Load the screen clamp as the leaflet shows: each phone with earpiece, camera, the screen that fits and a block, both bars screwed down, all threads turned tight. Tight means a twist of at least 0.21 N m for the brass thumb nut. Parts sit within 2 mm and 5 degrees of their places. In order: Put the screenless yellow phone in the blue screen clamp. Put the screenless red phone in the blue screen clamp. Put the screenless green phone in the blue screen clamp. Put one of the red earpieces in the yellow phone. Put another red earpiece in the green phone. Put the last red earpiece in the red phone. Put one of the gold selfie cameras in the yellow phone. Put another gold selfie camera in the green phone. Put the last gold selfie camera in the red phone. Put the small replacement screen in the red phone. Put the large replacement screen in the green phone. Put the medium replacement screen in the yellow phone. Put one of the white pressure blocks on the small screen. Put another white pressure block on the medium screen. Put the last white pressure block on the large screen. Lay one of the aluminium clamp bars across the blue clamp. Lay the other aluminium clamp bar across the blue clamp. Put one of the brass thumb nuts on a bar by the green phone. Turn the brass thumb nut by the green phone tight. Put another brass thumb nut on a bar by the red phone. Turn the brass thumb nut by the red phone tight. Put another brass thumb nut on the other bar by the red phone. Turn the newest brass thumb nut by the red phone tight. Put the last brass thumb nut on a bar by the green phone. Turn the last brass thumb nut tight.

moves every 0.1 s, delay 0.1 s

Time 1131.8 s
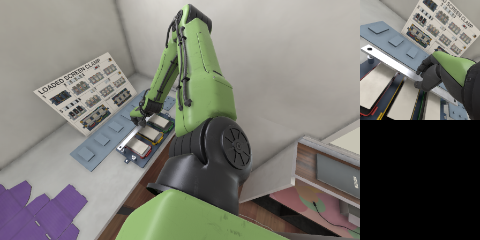C553 R448643352499600499414500550017t515531624i524563625m506563625r490543556e507533354 E432553

hold
hold
R500500499500501500500
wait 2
R500499499
hold
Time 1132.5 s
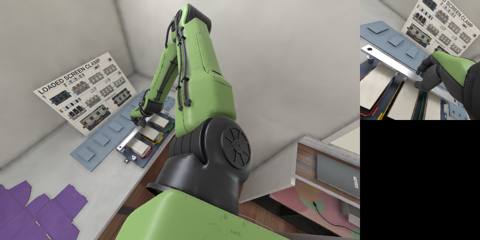C553 R448643351500600499414500551017t515531624i524563625m506563625r490543556e507533354 E432553

hold
Rt500514496
hold
hold
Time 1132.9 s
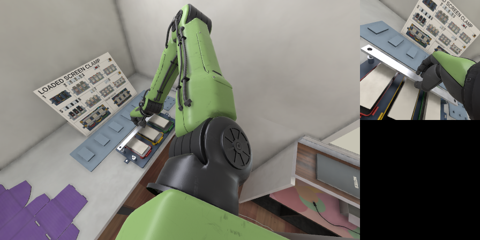C553 R448643351499600499414500551017t515531624i524563625m506563625r490543556e507533354 E432553

R500499500500501500500
hold
R500500500
hold
